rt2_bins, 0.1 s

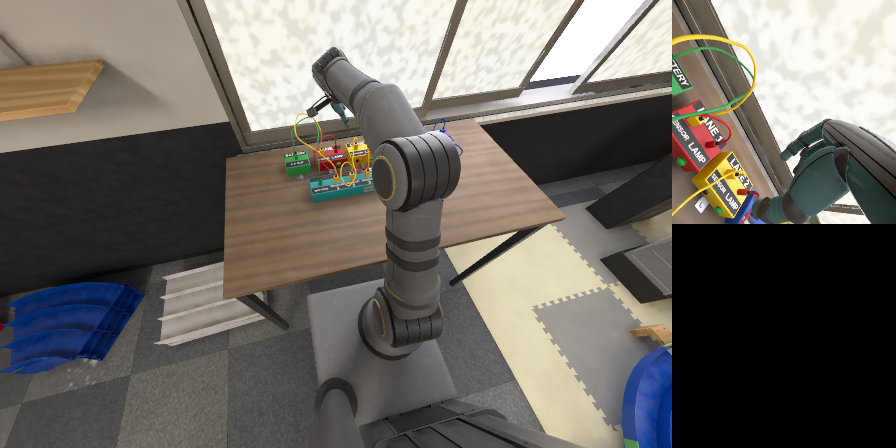R 612 -12 230, 3 -39 -92, 100 3 2, 32, tips 13 8 105, 13 70 105, 5 37 63. Base. Camera 7 144 626, 52 -11 -85, -21 -98 0

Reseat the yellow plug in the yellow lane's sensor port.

0 109 130 131 128 128 128 151 128 128 128 128 128 128 128 128 128 128 128 128
